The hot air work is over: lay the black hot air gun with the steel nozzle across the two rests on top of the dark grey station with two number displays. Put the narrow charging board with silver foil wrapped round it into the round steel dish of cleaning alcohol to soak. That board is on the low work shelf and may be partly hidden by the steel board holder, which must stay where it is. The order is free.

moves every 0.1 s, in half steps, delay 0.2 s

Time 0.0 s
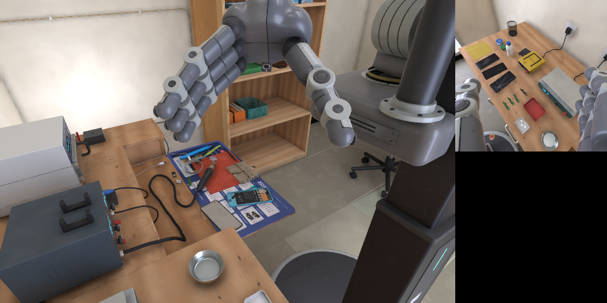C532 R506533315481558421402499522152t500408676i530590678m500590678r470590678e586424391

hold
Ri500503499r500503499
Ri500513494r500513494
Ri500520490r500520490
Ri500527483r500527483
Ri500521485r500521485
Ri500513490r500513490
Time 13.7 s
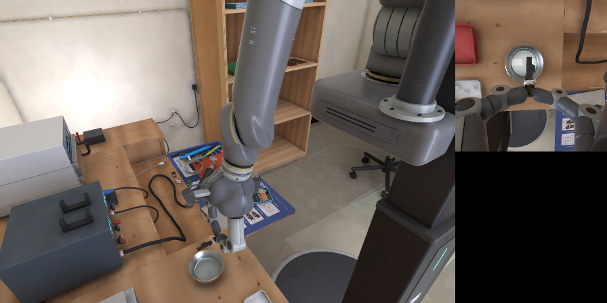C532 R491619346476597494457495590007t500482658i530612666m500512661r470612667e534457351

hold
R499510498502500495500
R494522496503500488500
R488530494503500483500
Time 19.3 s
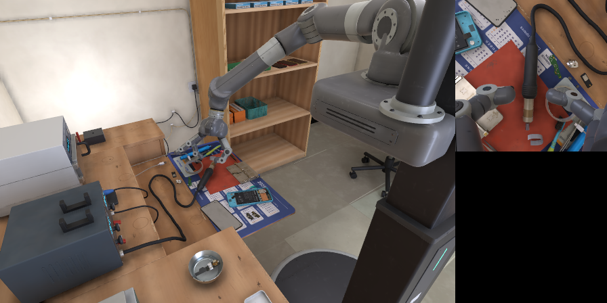C532 R474646463479592467404488527043t500466658i530625657m500532660r470625656e572528488

R491526486
R485544478
R481556474500502500500
R484556476
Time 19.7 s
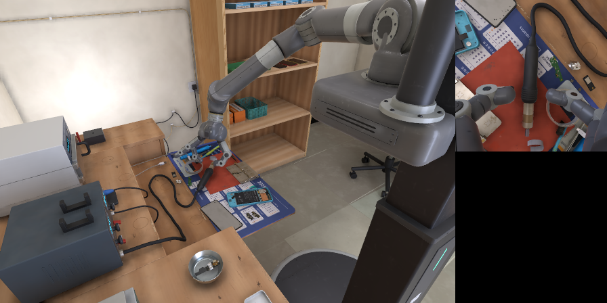C532 R472653460479592467404488527043t500466658i530625657m500532660r470625657e569532487

R491546486
R495536494
R498528496
R499516498
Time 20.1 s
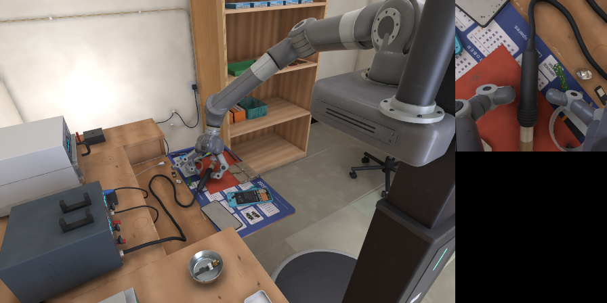C532 R470662457479592467405488528043t500466658i530625657m500532660r470625657e564540484

hold
hold
Rt500506500m500495500
R500500500
Rm500495500
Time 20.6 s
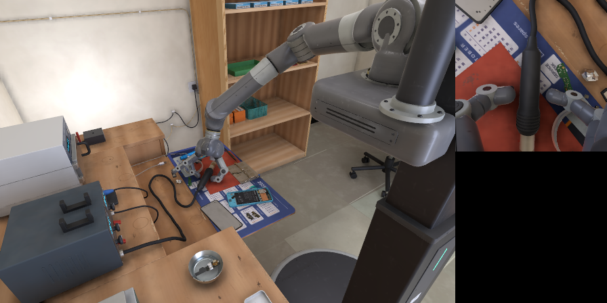C532 R470664457479592467405488528041t500466658i530625657m500531660r470625657e564542484

Rt500504500m500495500
Rm500495500
Rt500503500m500495500
Rt500498500m500495500
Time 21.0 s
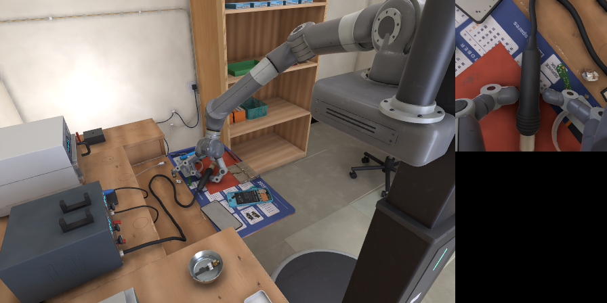C532 R470664457479592467405488528029t500472658i530625657m500524660r470625657e564542484

Rm500495500
Rt500503498i500499501m500495497r500498501
Rt500511496i500496504m500487493r500494505
Rt500517493i500492507m500479488r500493506
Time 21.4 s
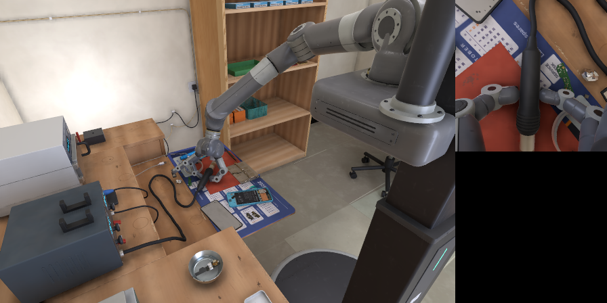C532 R470664457479592467405488528026t500471658i530625657m500520660r470624657e564542484

Rt500516492i500491507m500479487r500492506
Rt500516493i500492507m500476487r500492506
Ri500492506r500492506
R500488500i500492505r500492505
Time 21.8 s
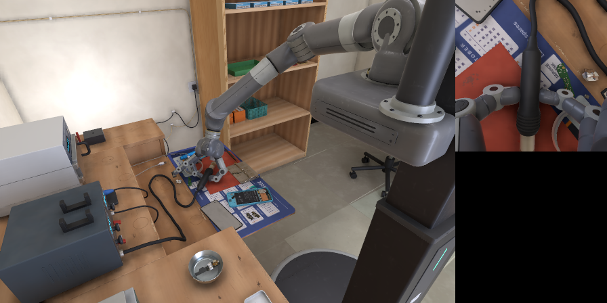C532 R470664457479592467405488528022t500474657i530616664m500520659r470616664e564542484

R500470500i500492505r500492505
R500450500t500515492i500494504m500476486r500492505
R500434500i500493504r500492505
R500438500i500495503r500492504
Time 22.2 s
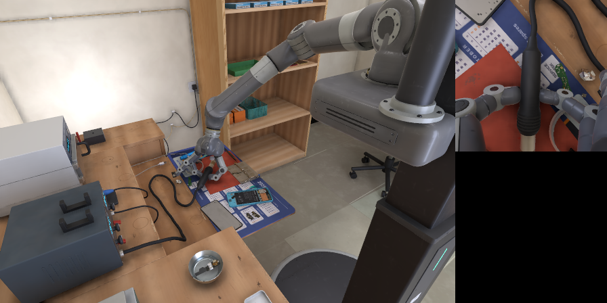C532 R470660457479592467405488528022t500475657i530606671m500520660r470607670e565537485

R502454499i500498501r500493503e503464505
R500474500i500498501r500495502e496478502
R500490500
hold
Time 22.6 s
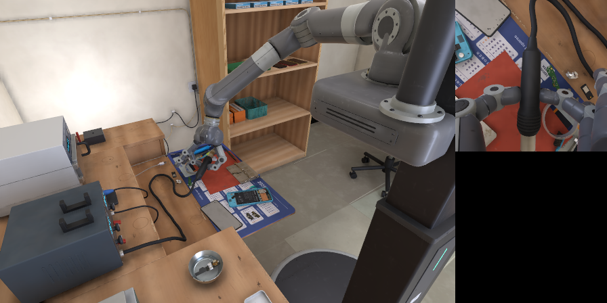C532 R470648457479592468405488528022t500475657i530601674m500520660r470597675e566529487

hold
R500496500
R500488496498504501500
R500480491496512500500
R501466484496520500500
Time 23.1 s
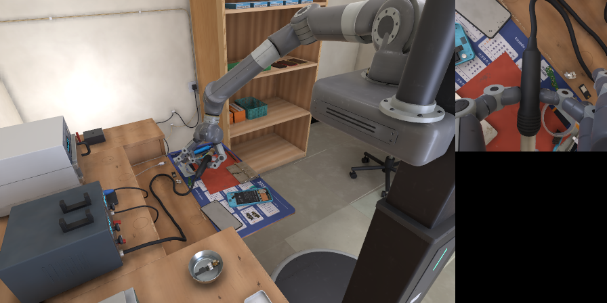C532 R470648457479592467405488528022t500475657i530600674m500520660r470596675e566528487

R500456478494526501500
R501448473491530500500
R500444471491532500500
R498444468491532500500
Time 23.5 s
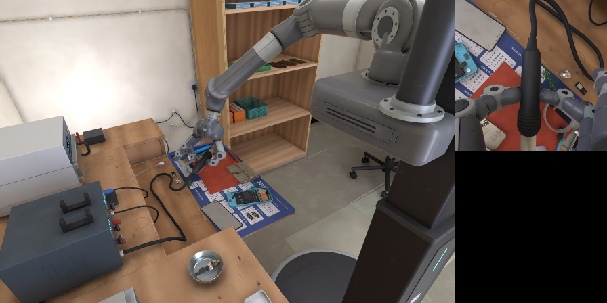C532 R470638452472590468412490547022t500475657i530600674m500520660r470596675e568519488

R497446466491532500500
R497446466491534500500
R494446465491534500500
R494450463491532500500e465408464
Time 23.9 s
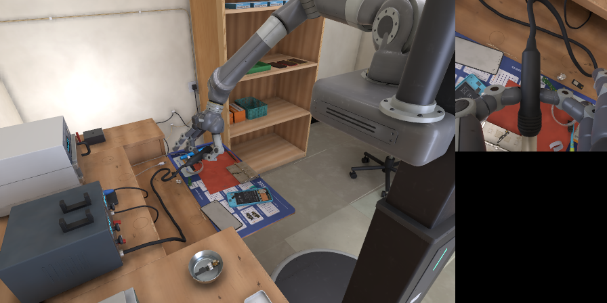C532 R469626445464589471428494569021t500475657i530600674m500520660r470596675e567502485

R493452461491532500500t500514494i500498500m500475484r500499501e454402451
R492452460491532500500
R491454458491532500500i500498501
R488456457491534500500i500497502r500499500
